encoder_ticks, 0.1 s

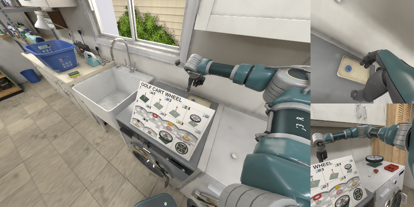R joints 109 58 -116 87 -117 80 -88, 610 -413 1038, 0 0 -100, 50 -87 0, 66, tips 15 6 125, 23 87 126, 6 87 125, -10 40 66, -22 39 60. Torso joints 729. Base. Camera 133 -27 1453, 68 -19 -71, -27 -96 0
3285,2709,728,3034,712,2960,1047,66,15,6,125,23,87,126,6,87,125,-10,40,66,-22,39,60,729,0,0,2048

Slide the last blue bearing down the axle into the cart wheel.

3280,2713,727,3028,710,2944,1034,65,15,7,125,23,86,126,6,86,125,-10,40,66,-21,39,59,729,0,0,2048
